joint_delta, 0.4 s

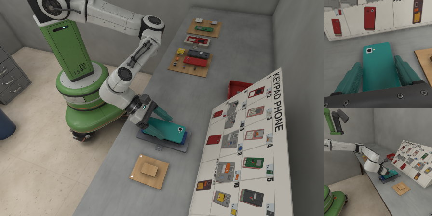R joints -58 71 93 114 -18 -93 92, 883 97 54, 67 45 -59, 57 -82 3, 71. Torso joints 342. Base. Camera 1178 -112 618, -52 35 -78, 59 81 -2

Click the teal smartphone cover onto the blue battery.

R509497509500513492494490 B500500500
